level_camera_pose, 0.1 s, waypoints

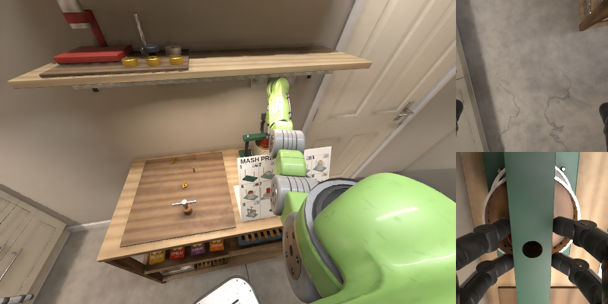R 217 516 668, 0 100 0, 18 0 -98, 32, tips 19 -24 146, 18 24 146, -18 24 146, -18 -24 146. L -658 602 5, -18 96 21, 98 19 -3, 126, tips 18 74 147, 18 -74 147, -18 -74 147, -18 74 147. Base. Head -28 44. Camera 1559, 0 70 72, 100 0 0
R554629417500600500518500402032t500500500i500500500m500500500r500500500 L335651251482596521598519497126t500500500i500500500m500500500r500500500 B500500500 E500500

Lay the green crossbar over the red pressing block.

R554629417499600500519500402036t500497499i500503499m500503499r500497499 E501500
